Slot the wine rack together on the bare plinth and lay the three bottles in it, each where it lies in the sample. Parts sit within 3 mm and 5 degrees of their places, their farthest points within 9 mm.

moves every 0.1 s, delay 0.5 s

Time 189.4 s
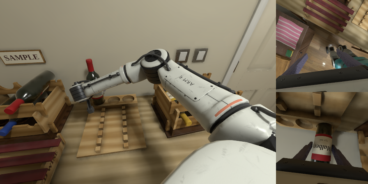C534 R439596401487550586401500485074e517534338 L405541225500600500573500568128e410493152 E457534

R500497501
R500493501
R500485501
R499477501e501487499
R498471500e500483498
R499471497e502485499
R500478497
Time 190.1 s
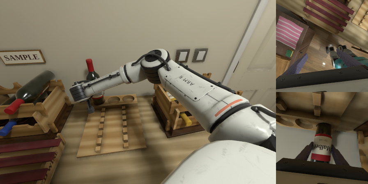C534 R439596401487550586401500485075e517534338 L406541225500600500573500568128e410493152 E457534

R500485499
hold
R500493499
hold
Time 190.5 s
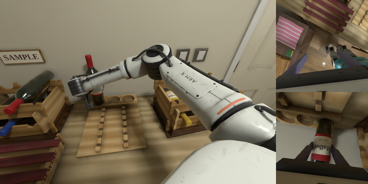C534 R439590402487551585401500485075e518530337 L406540225500600500573500568128e411493152 E457534

R500495499
R500496499502500500500
hold
hold
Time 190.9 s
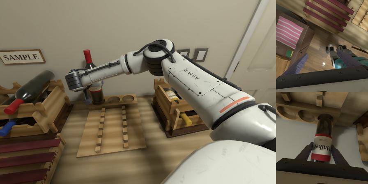C534 R439585402487551585401500485075e519527337 L406540225500600500573500568128e411493152 E457534

hold
hold
hold
R501494498
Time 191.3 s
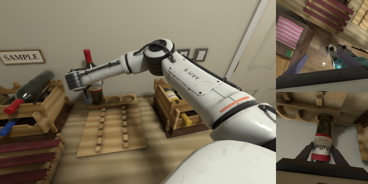C534 R439585402487550586401500485075e519527337 L406540225500600500573500568128e411493152 E457534

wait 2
R500497498
hold
R501495498501500501500
R503492499500501502500
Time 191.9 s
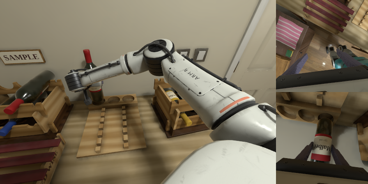C534 R439585401487550586401501485075e519527337 L406540225500600500573500568128e411493152 E457534

R507488499500502504500
R515485499499504507500
R524483499497507511500
R532480500495510515500
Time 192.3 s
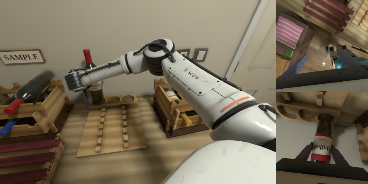C534 R439584401487550586401500485075e519527337 L406540225500600500573500568128e411493152 E457534

R537480501494512518500
R539480501494513519500
R540481500494513519500
R540480500494513519500e542496502
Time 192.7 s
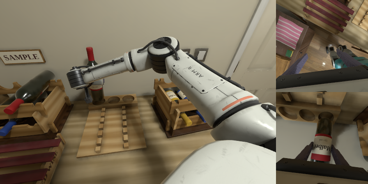C534 R442581401487551585401494488075e523525339 L406541225500600500573500568128e411493152 E457534

R539480500494513518500e540498500
R539480499494514518500e539501498
R540481499494515518500e538502496
R540481500494514518500e537503494
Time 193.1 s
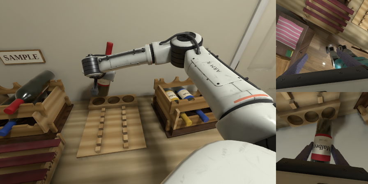C534 R455575402487555583404472504075e540523343 L406541225500600500573500568128e411493152 E457534

R540482499494514518500e538504492
R543486498494515518500e538507490
R545489497494515517500e538510488
R548493495493515517500e540513485
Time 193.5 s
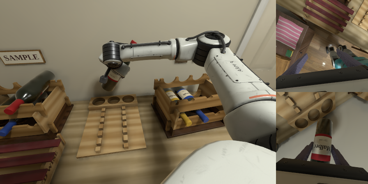C534 R473569403487560579418448526075e558523343 L406541225500600500573500568128e410493152 E457534

R550495494493516517500e539516483
R551497494494516516500e537515480
R551497494494516516500
R550497494494516516500
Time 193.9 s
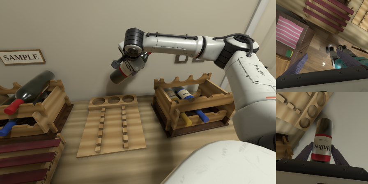C534 R493562403487565575447432550075e576525339 L405541225500600500573500568128e410493152 E457534

R551497494494517515500
R551497494494517515500
R550497494494517515500
R549497495494517515500
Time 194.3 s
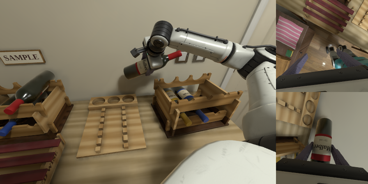C534 R515561402487570570480429567075e593532332 L405541225500600500573500568128e410493152 E457534

R547497495494518514500
R543497496494518514500
R538498497494518514500e506512489
R534498498494518513500
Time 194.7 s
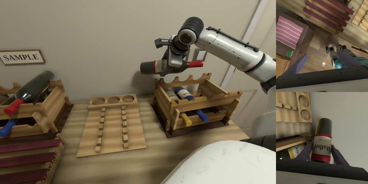C534 R538562400487574566515436575075e607541321 L405541225500600500573500568128e410493152 E457534

R531499498494518513500
R531498498494518513500
R531499498494519512500
R531499498494519512500
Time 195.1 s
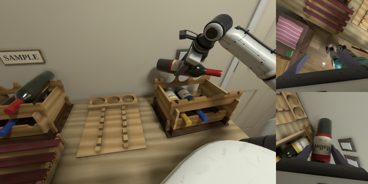C534 R559562398488578561548451573075e614548312 L405540225500600500573500568128e410493152 E457534

R531499498494518512500
R530499499495518511500
R526501499496516509500e500504499
R520503498497513507500e499506500
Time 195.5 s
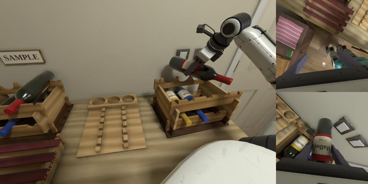C534 R574564398488582556575471559075e615551308 L405541225500600500573500568128e410493152 E457534

R513504498498509505500e500504499
R505503498499504503500
R501500498
hold
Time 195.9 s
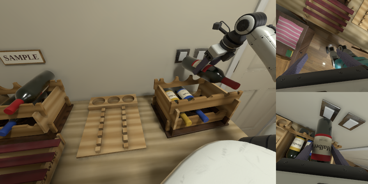C534 R586565398488585551591489540075e616552307 L405541225500600500573500568128e410493152 E457534

hold
hold
hold
hold
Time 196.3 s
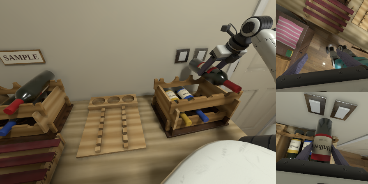C534 R594569398488587549597500523075e616554306 L405540225500600500573500568128e410493152 E457534

hold
R498495499
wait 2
R500496498
hold
R500497498
R499499498
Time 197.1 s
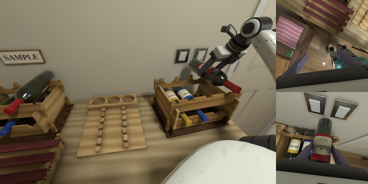C534 R594569398488587549597500523075e616554306 L405540225500600500573500568128e410493152 E457534

R498504498
R498508498
R499510498
R499510498
R499507498
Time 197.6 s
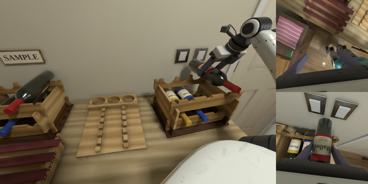C534 R594569398488587549597500523075e616554306 L405540225500600500573500568128e410493152 E457534

R500504498
R500501498
R500500498
hold
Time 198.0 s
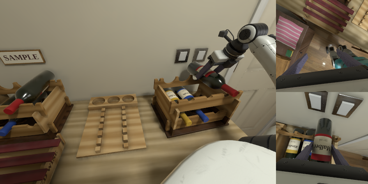C534 R593573398488587549597500523075e617556303 L405540225500600500573500568128e410493152 E457534

hold
R499496499500500500500
R499495499500501500500
R500496499499501500500
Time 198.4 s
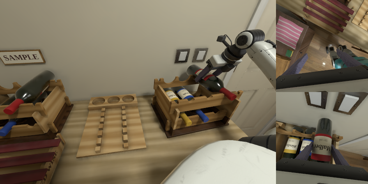C534 R593578398488587549597500523075e618557302 L405540225500600500573500568128e410493152 E457534

hold
R500498498
hold
hold
hold
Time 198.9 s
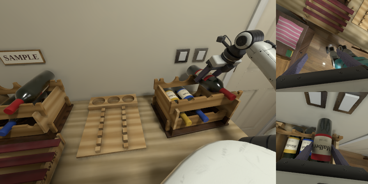C534 R593579398489587548597500523075e618557302 L405540225500600500573500568128e410493152 E457534

R500496499500500500500
hold
hold
hold
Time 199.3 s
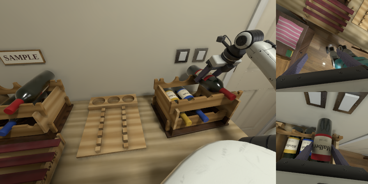C534 R593579398488587548597501522075e618557302 L405540225500600500573500568128e410493152 E457534

hold
hold
hold
hold
R500499499500500500510
R500499499500500500505
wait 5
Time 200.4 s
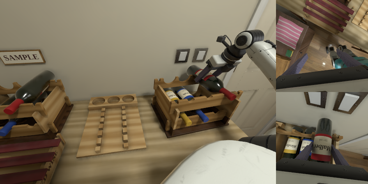C534 R593579398488587548597501523075e618557302 L405540225500600500573500568128e410493152 E457534

R500499500
R500496500499501499500
R500489499
R500482499
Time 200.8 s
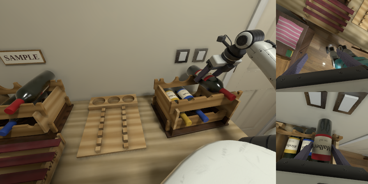C534 R593578398488587548597501523080e618557302 L405541225500600500573500568128e410493152 E457534

R500475497
R501470495
R502467492
R502467491500500500540
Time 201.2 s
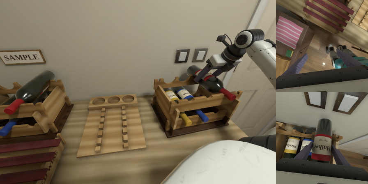C534 R593578398489587548598500522080e618556303 L405541225500600500573500568128e410493152 E457534

R502471491500500500540
R501476492500500500540e495495509
R501484495500500500540e495496509
R501491497500500500538
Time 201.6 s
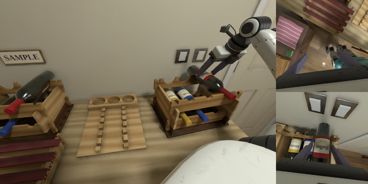C534 R594567397489587548598500522080e617553306 L405540225500600500573500568128e410493152 E457534

R501496499
hold
R500500500
hold
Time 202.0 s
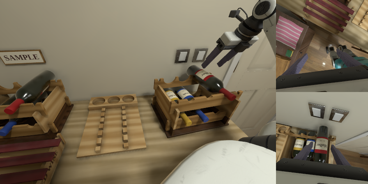C534 R594554393489587548598500522090e615549310 L405540225500600500573500568128e410493152 E457534

hold
hold
hold
hold
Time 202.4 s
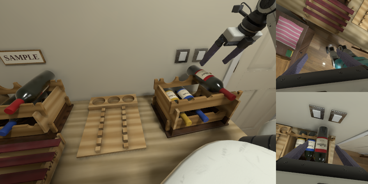C534 R595552392489587548598500522125e614549311 L405540225500600500573500568128e410493152 E457534

R500501501
R500502501
hold
hold
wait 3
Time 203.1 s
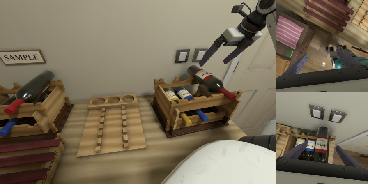C534 R595552392489587548598500522128e614549311 L405540225500600500573500568128e410493152 E457534

hold
hold
hold
hold
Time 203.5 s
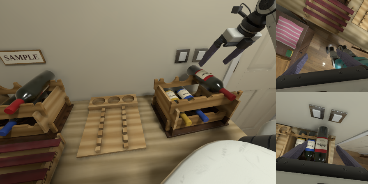C534 R595552392489587548598500522128e614549311 L405540225500600500573500568128e410493152 E457534

hold
hold
hold
hold
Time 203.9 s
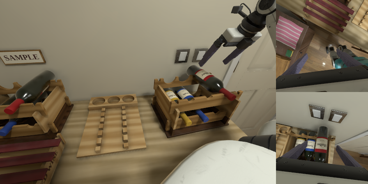C534 R595552392489587548598500522128e614549311 L405540225500600500573500568128e410493152 E457534

done
